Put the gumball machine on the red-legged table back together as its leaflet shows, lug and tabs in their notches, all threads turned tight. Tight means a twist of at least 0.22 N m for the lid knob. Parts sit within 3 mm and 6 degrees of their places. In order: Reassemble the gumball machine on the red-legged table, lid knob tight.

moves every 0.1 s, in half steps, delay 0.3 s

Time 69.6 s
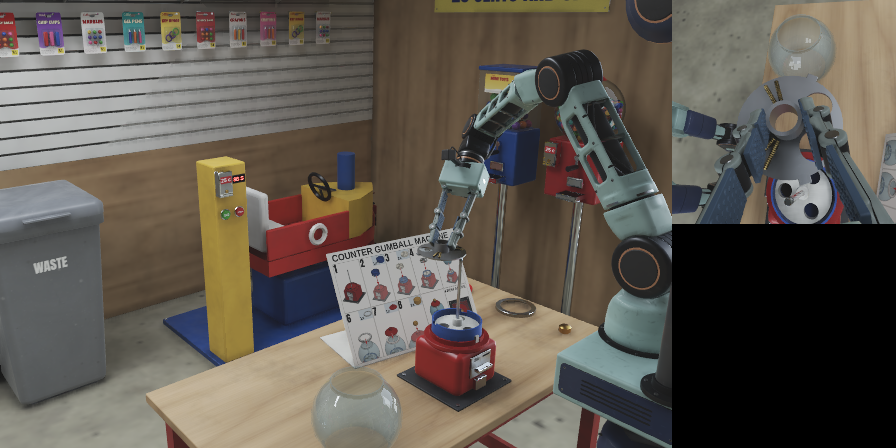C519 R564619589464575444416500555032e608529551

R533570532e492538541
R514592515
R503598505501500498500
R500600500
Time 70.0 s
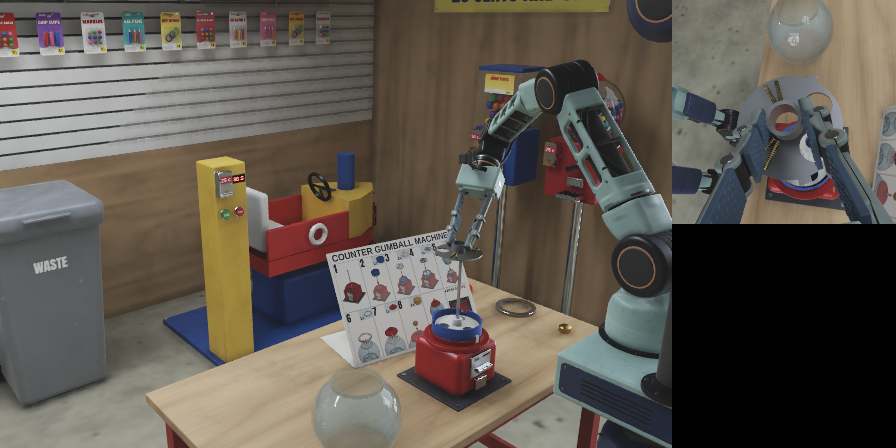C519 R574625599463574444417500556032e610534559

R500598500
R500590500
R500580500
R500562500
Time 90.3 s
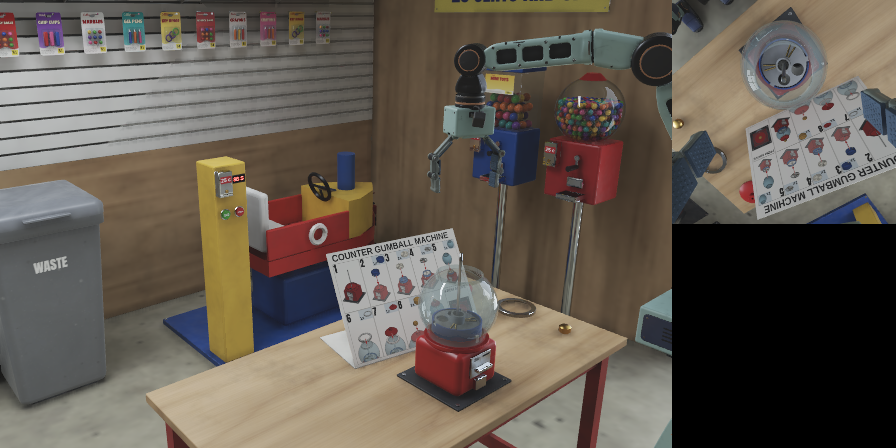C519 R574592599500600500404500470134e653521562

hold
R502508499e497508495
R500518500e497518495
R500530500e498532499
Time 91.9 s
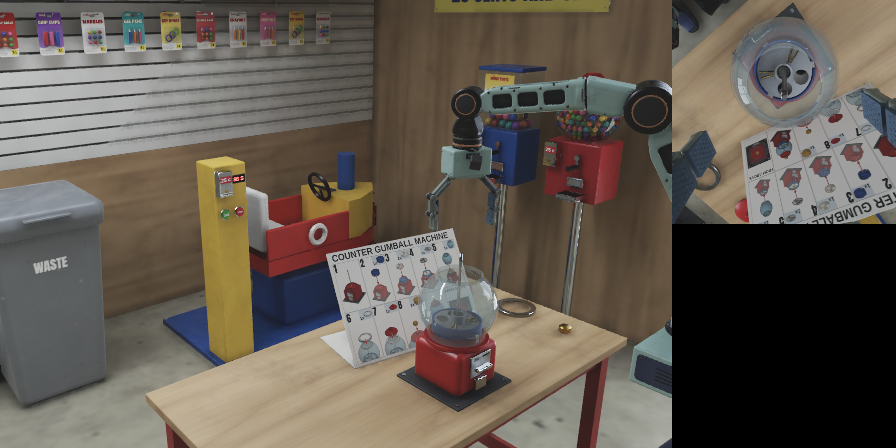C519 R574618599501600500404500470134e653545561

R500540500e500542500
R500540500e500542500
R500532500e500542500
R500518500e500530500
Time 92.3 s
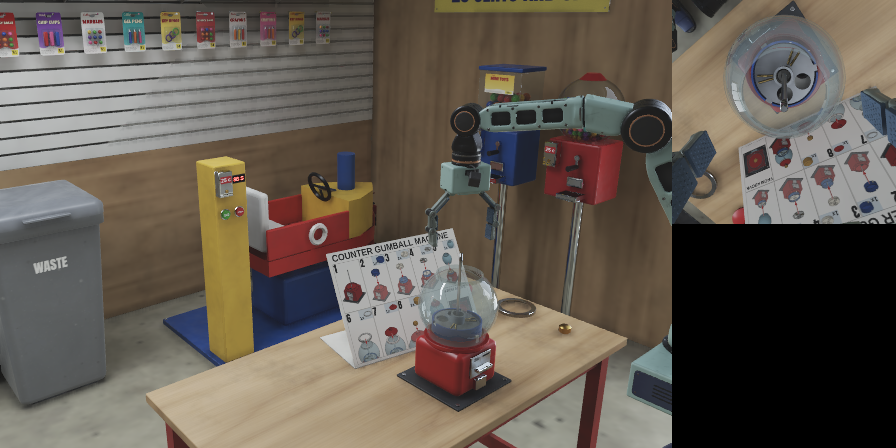C519 R574627599501600500404501470134e653555561

hold
hold
R500502500
hold
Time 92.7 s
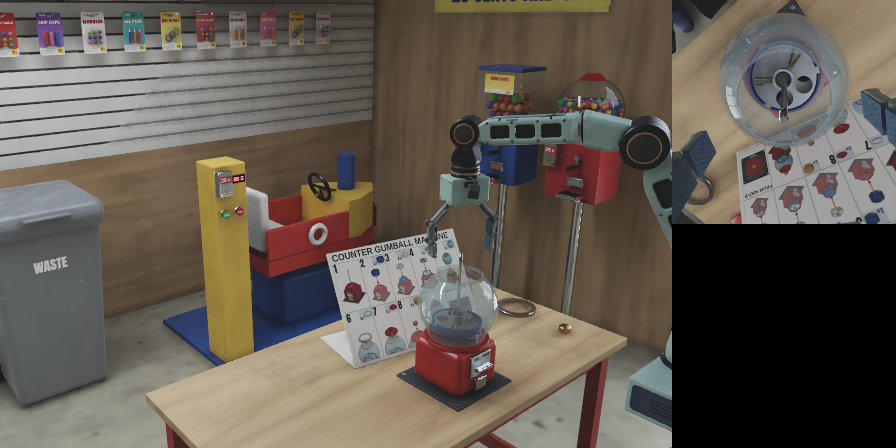C519 R574632599501600500404500470134e653561561

hold
R513502517500498500500
R527502538500496500500
R541504561500494500500
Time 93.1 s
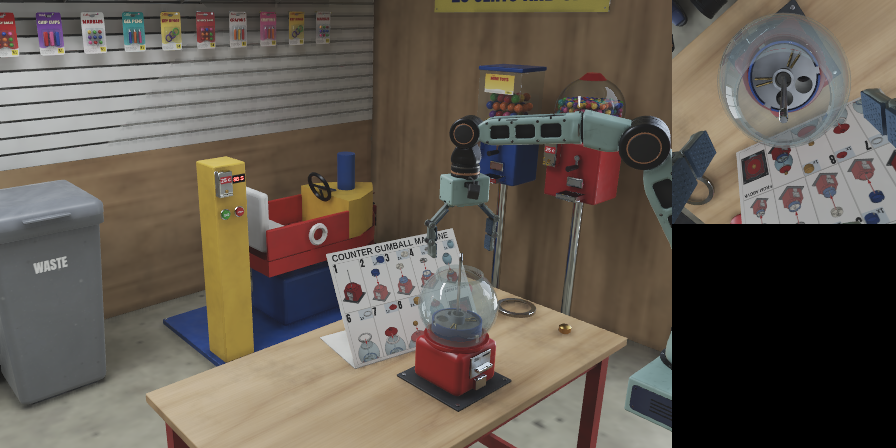C519 R574632599501600500404500470134e653561561

R551510575500492500500
R558516584500490500500
R561522587500490500500
R560528585500490500500
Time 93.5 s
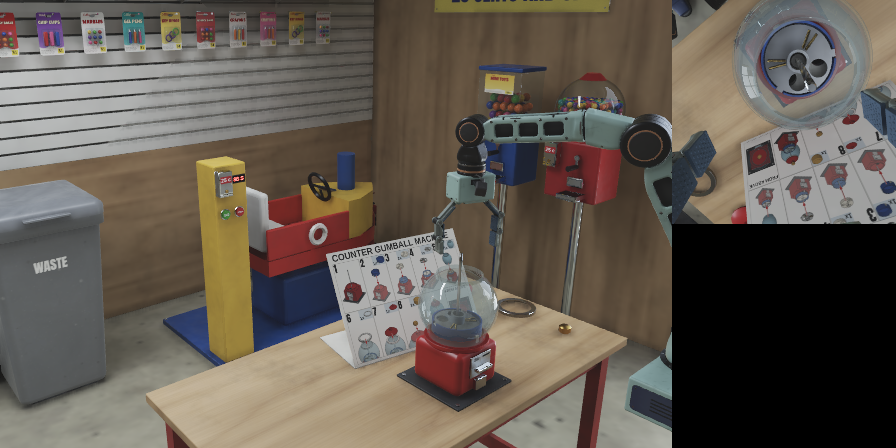C519 R582633611501600499406501466134e656560565

R560536585502490499500
R559542584502490499500
R557546580502490499500
R554554579500490500500
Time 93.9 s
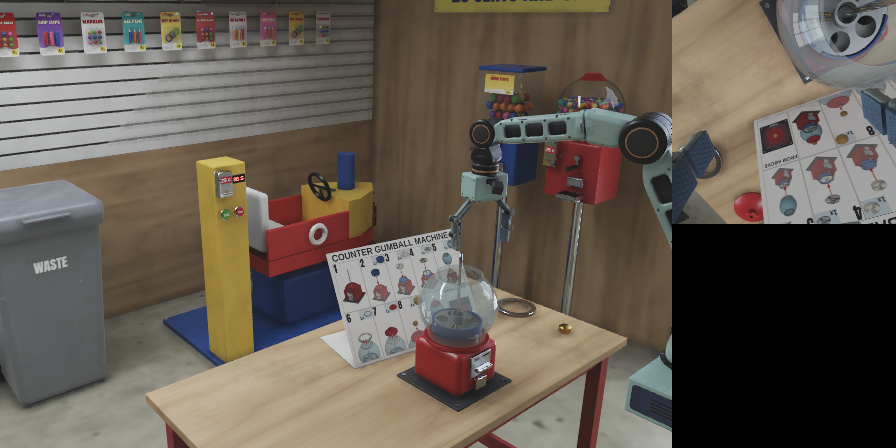C519 R595639630501600499409500459134e658560571

R554560577500490500503
R551562575502490499500
R548564572502492501500
R548568570502492501500
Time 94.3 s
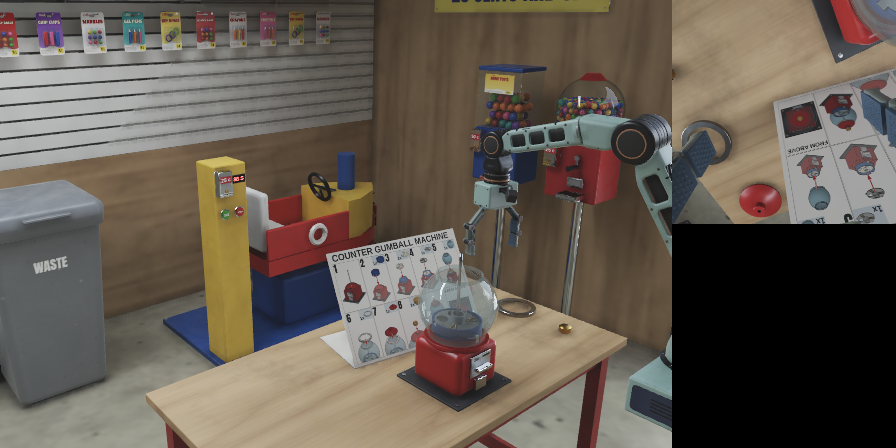C519 R605649645501600499412500452134e658562577

R550570572502490499500
R550568572502490499500
R550566572502490499500
R550566572502492501500
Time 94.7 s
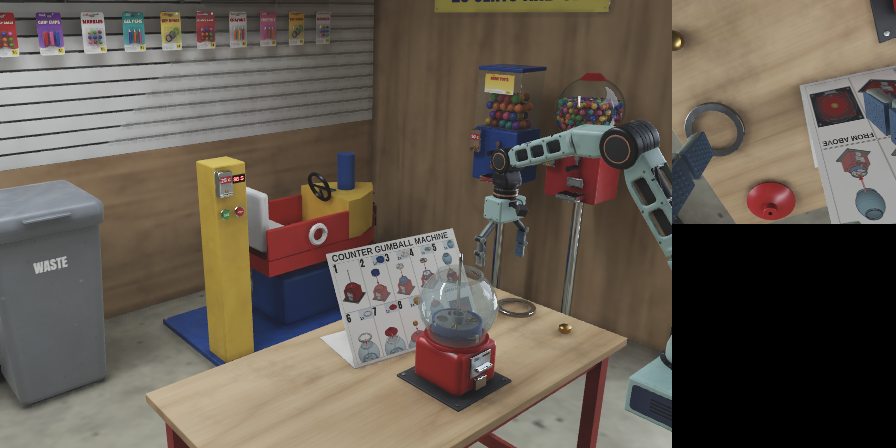C519 R617665663500600499416500445137e657568590

R548566570502492501500
R549566568502490499500
R548566570502490499500
R544562565502492501500
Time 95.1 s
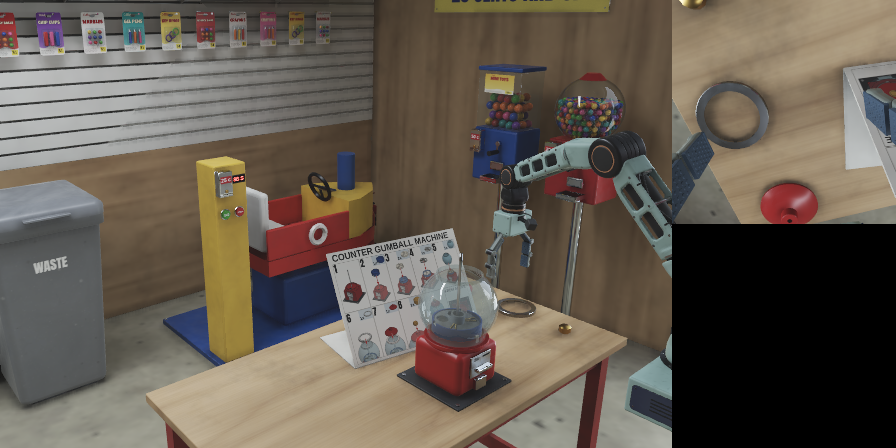C519 R627678677500600499420500440137e657575600

R540554556502494501500
R529538540502494499500
R517524526
R508512514
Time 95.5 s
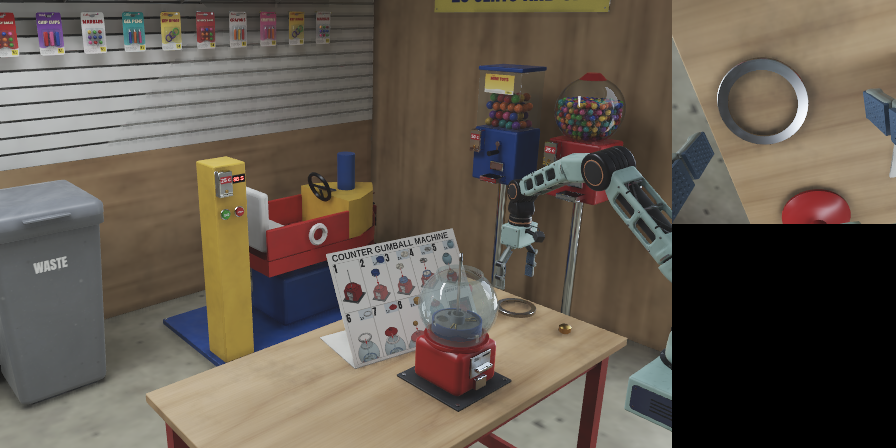C519 R637693692500600499425500434137e660588615

hold
R500500500501500502500
hold
hold
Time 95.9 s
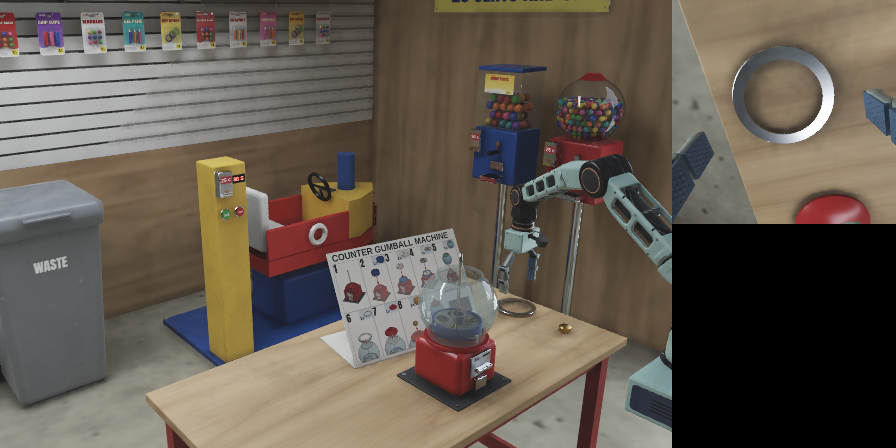C519 R640696696501600500426500433137e661592618

R500514500
R500532500
R498550499
R498554501
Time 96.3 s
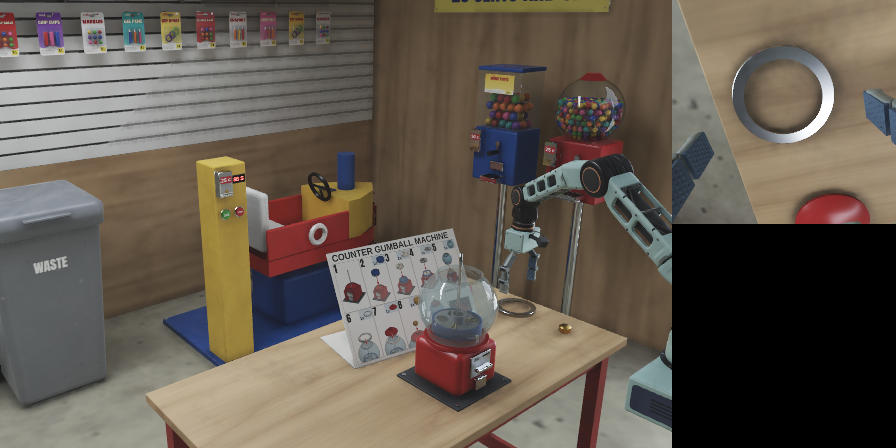C519 R640697696500600500426500433137e661592618

R499552498
R500542500
R500532500
R500524500
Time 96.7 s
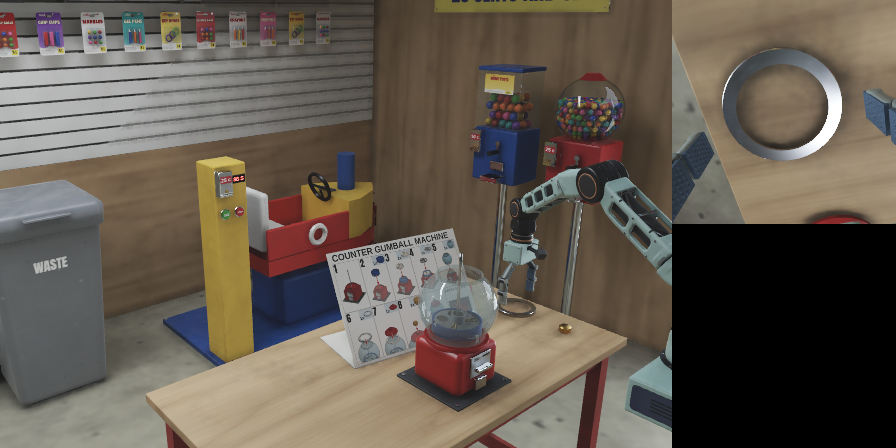C519 R640708696500600499426500433137e660597621

R500512500
R500504500
hold
R500500500502500499475
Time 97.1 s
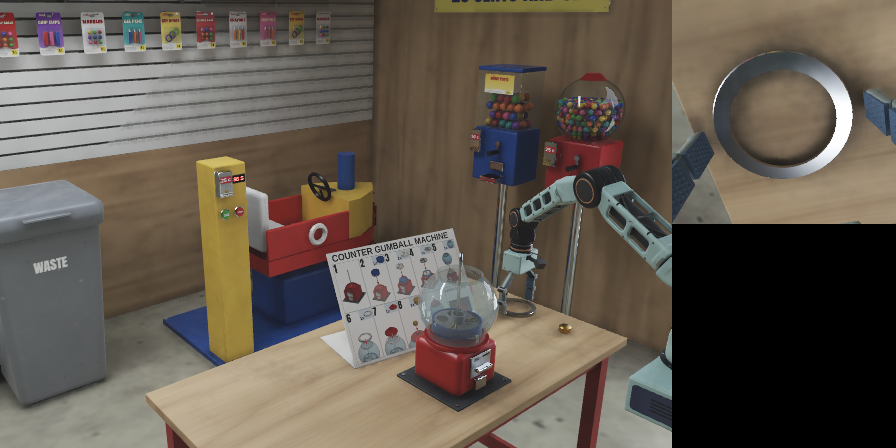C519 R640713696500600499426500433137e660599622

hold
R500498500500500500500
R500500500
hold
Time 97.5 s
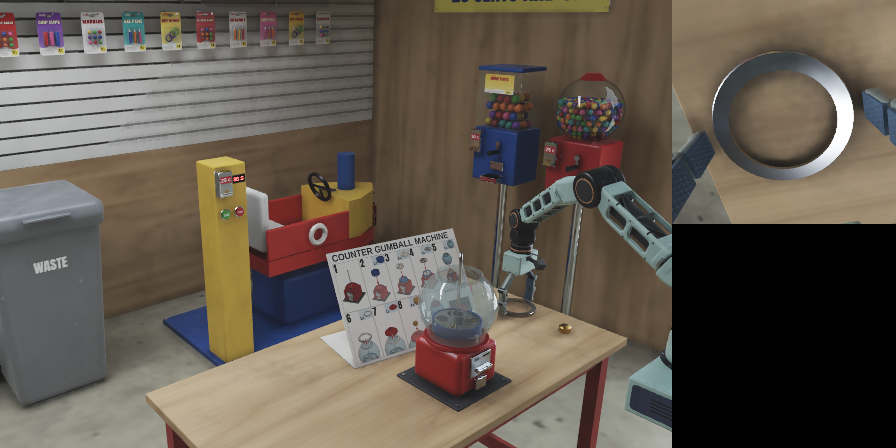C519 R640713696500600500426500433126e659599622

hold
hold
R500500500500500500490
hold
hold
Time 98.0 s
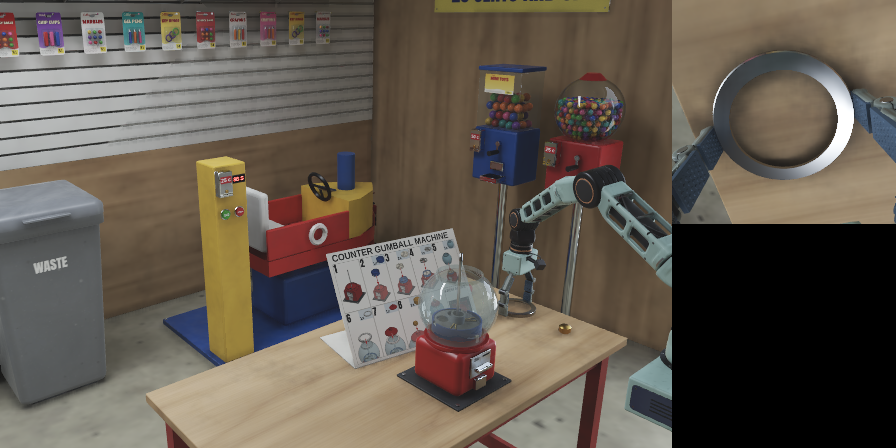C519 R640713696500600500426500433119e659599622

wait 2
R498478499
R497454495
R490428484e492460471
R480416470500498500500
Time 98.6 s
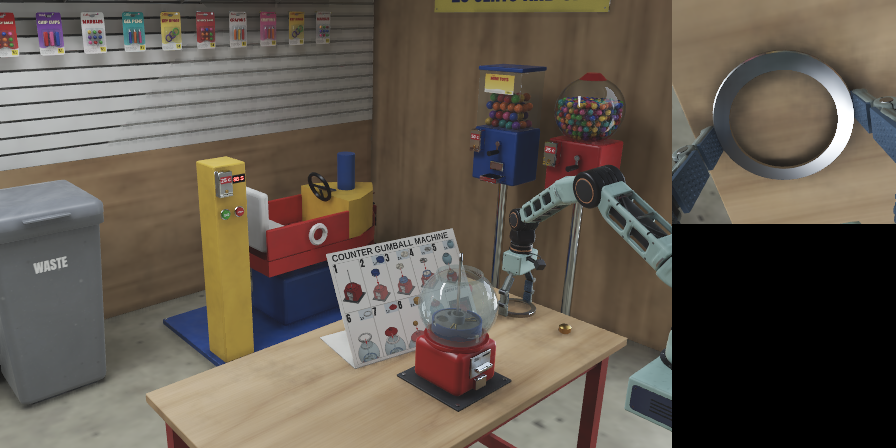C519 R640713696500600500426500433119e659598622

R469414454499496498500
R462418442498494499500
R456424435498494499500
R451424432
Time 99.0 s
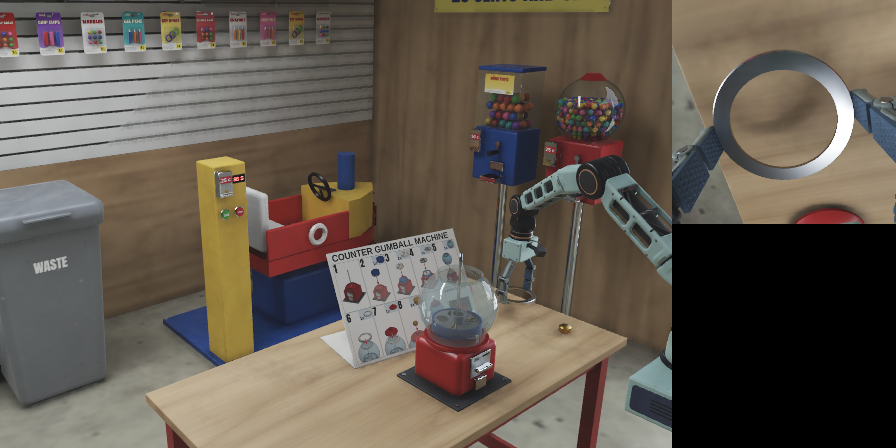C519 R637700693500600501426500433119e659591616

R451426432498496501500
R453426432498494501500
R455426431498494499500
R452426430499494498500
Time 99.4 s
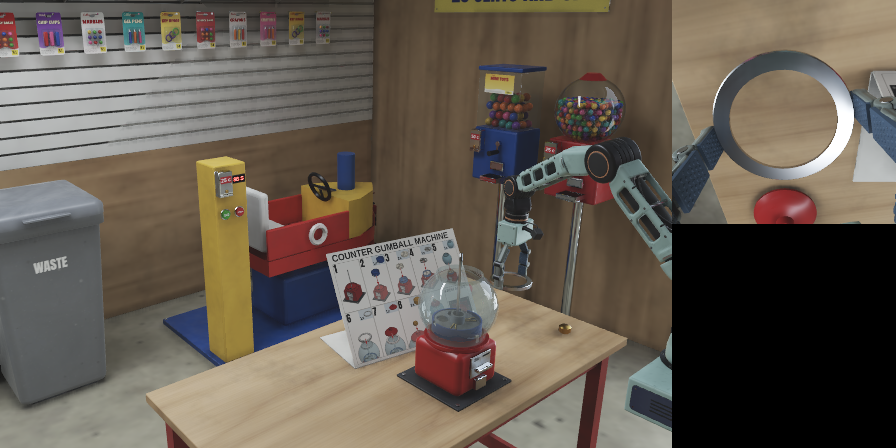C519 R627680677500600501429501430119e657575600

R453430434499494498500
R453428434498496501500
R453428434498496501500
R453428434498494501500
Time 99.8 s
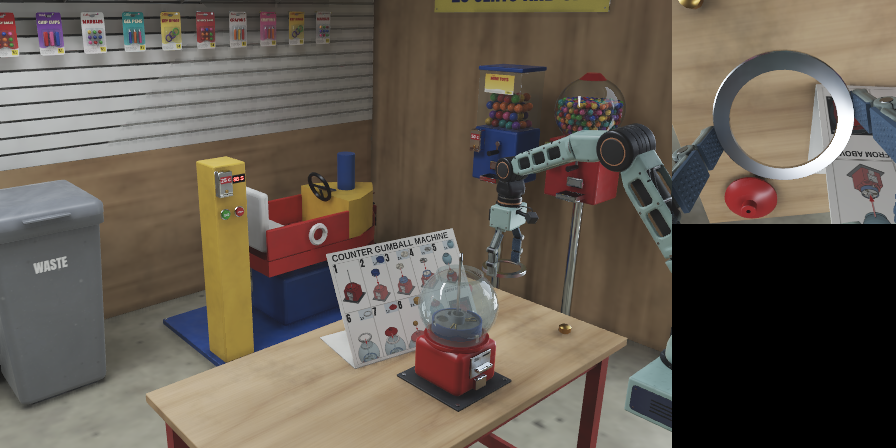C519 R617664662500600501432501427119e659567588

R453426432498494501500
R453426432498494499500
R453426432499494498500
R453428432500494500500
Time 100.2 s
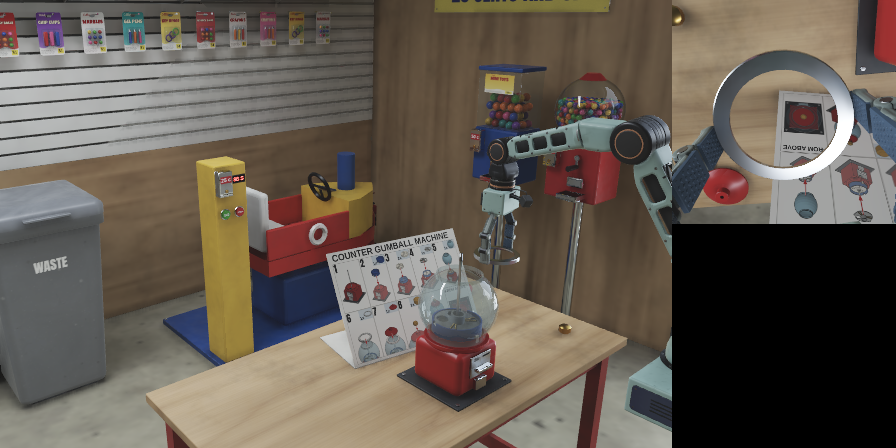C519 R608651650500600501434500425119e660563581

R452426430
R452430430498496501500
R447436427498494499500
R446444423498494501500
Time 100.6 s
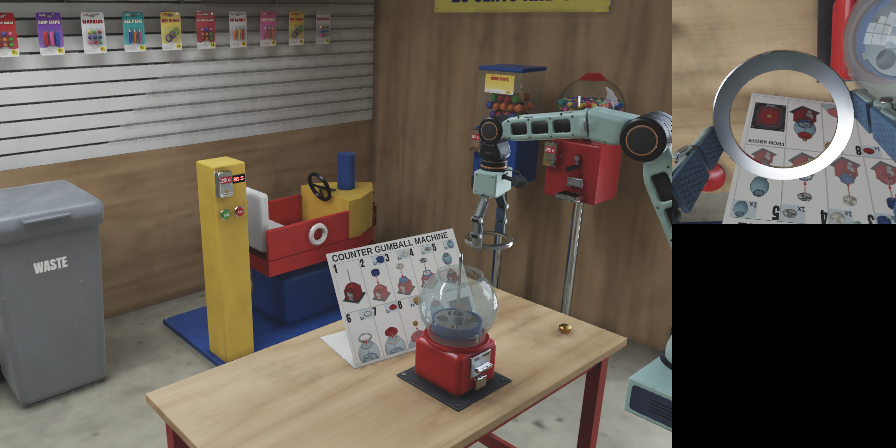C519 R597633633500600501438501422119e661559572

R443460420498494501500
R443478418498494501500
R446508423500492500500
R456530437500492500500
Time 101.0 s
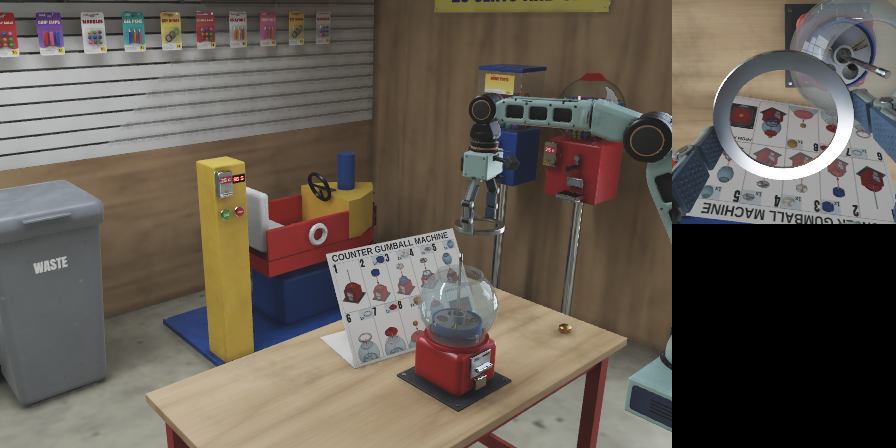C519 R587621619500600500440501420119e659559569

R473534460
R483528476498498501500
R493514489
hold
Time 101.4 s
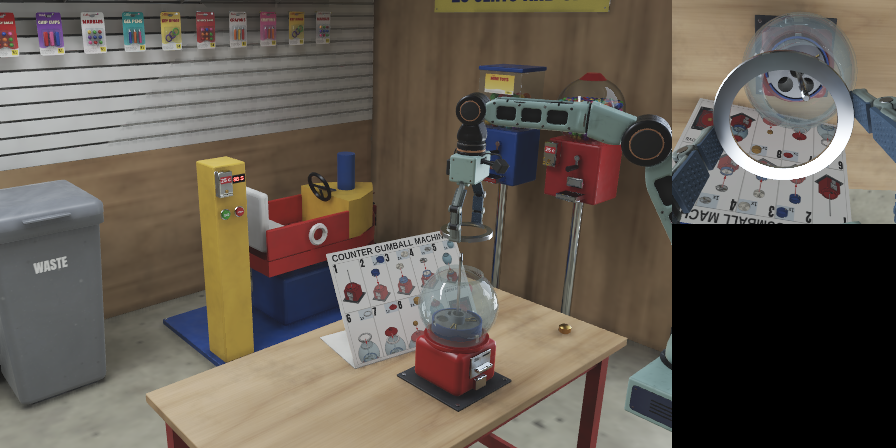C519 R576622601501600501445501417119e655560565

hold
hold
R499520498501500502500
R499542496
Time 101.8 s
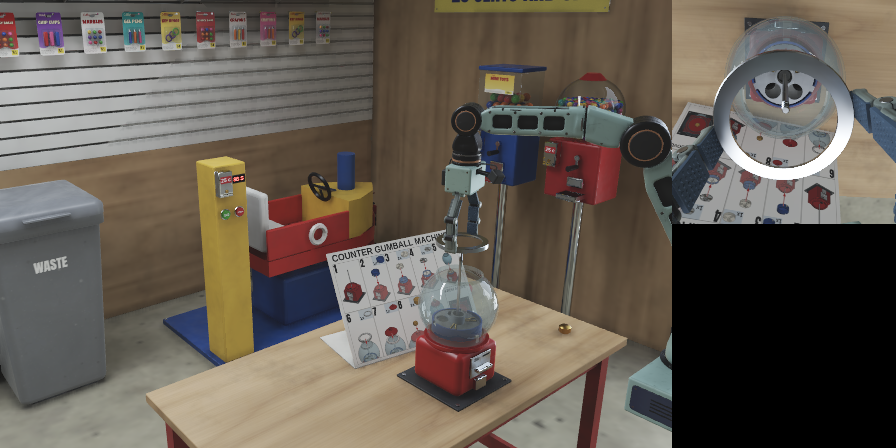C519 R574625599501600500445500416119e654561565

R499558496
R500564500
R500554500
R500538500
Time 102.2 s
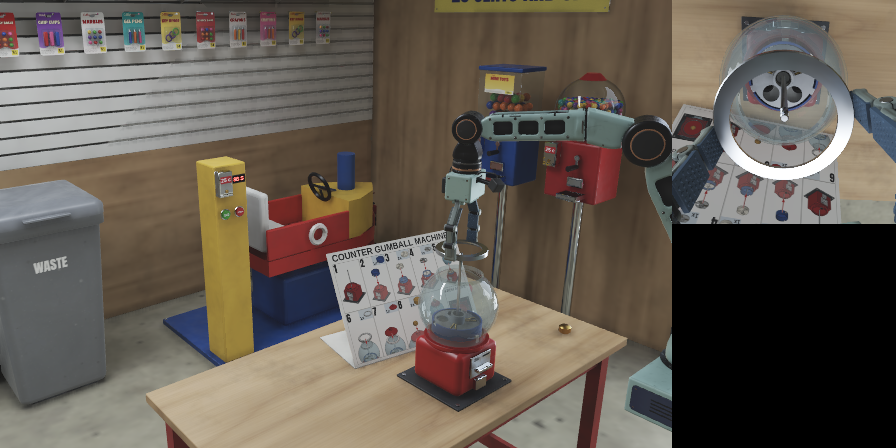C519 R574633598500600500445500416119e655560564

R500524500
R500518500
R500516500
R500516500
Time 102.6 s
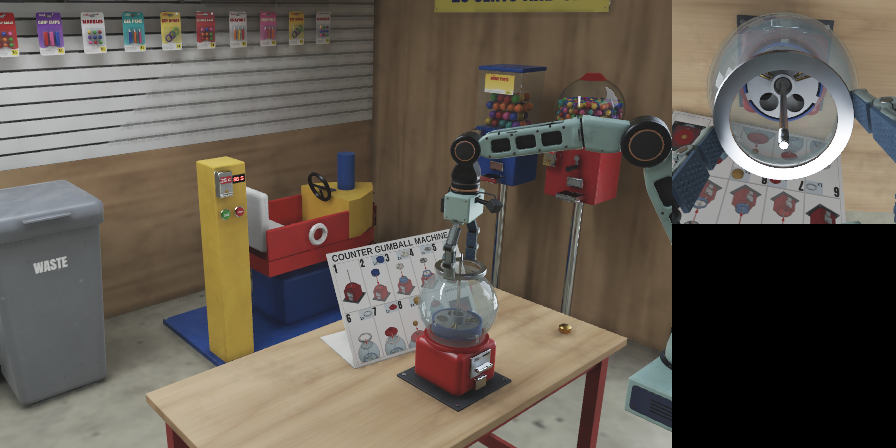C519 R574642599500600500445500416119e654561564

hold
hold
R500504500502500499516
hold
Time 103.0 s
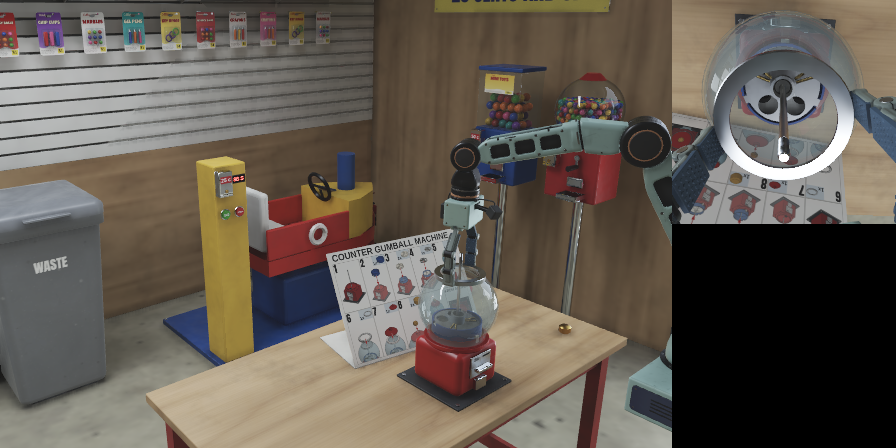C519 R574644599500600500445500416119e654561565

R500502500500500500500
hold
hold
hold
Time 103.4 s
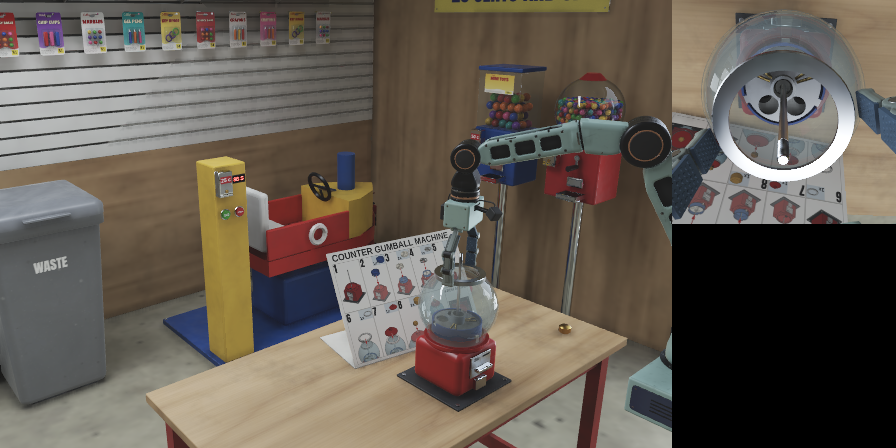C519 R574645598500600501445500416135e654561564

R500478500
R501452502
R503428510
R506418521500502500495
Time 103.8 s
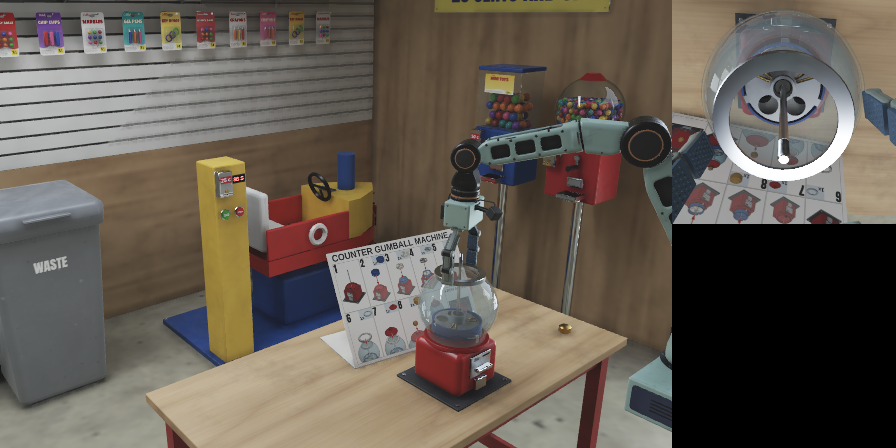C519 R574643599500600501445500416135e654561564

R512430553504506501500
R520454582507512504491
R525478603509514504500
R526494605509514504495
